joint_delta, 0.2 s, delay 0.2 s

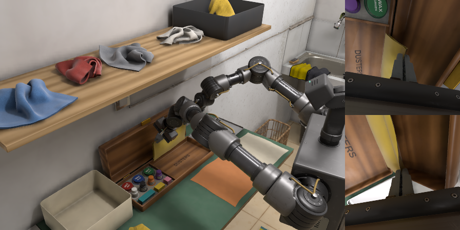R joints 114 20 -122 83 -61 -7 75, 713 -233 162, 53 -12 -84, 82 -18 55, 3. L joints 107 -12 -123 46 -52 11 -124, 755 -29 159, 53 -11 -84, 82 -18 54, 2. Torso joints 665. Base. Camera 81 1042 1060, 42 -75 -52, -87 -49 0

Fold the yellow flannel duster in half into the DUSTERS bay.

R500500500500500500500499 L500500500500500499500499 B500500500
